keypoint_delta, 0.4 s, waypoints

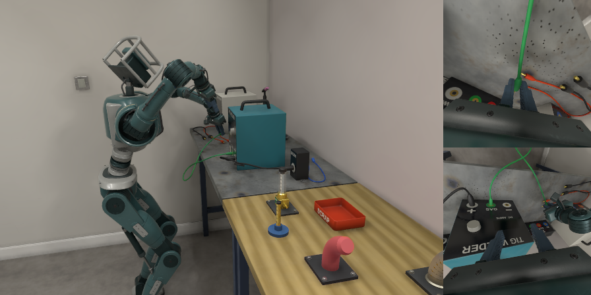R -55 319 1656, 31 86 41, -52 -21 83, 56. L -19 528 1931, 28 92 26, -66 -1 75, 13. Base. Camera 1487, -1 30 95, 100 3 0

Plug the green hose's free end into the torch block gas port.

R600419502529485486561479499 L593504526536500458504500470 B500500500
